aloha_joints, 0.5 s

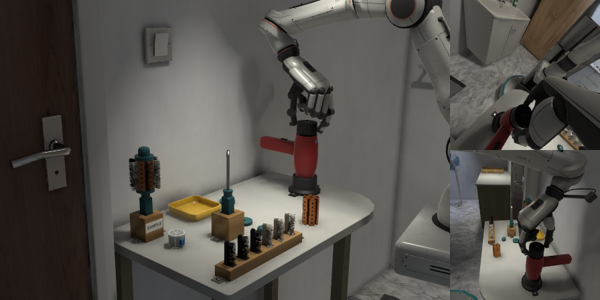R joints 13 25 78 -56 132 118, 544 -161 208, 13 -1 -99, -99 -1 -13, 40, tips 22 23 177, 21 109 178, 9 62 105, -14 57 94, -30 55 84. Torso joints 402. Camera -81 1274 546, 52 -82 -26, -85 -53 0
[0.229, 0.444, 1.367, -0.973, 2.301, 2.064, 0.30, 0.022, 0.023, 0.177, 0.021, 0.109, 0.178, 0.009, 0.062, 0.105, -0.014, 0.057, 0.094, -0.030, 0.055, 0.084, 0.402]

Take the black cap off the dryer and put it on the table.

[0.312, 0.485, 1.307, -0.792, 2.356, 2.442, 0.22, 0.022, 0.031, 0.176, 0.022, 0.100, 0.177, 0.009, 0.062, 0.105, -0.014, 0.057, 0.094, -0.030, 0.055, 0.084, 0.402]
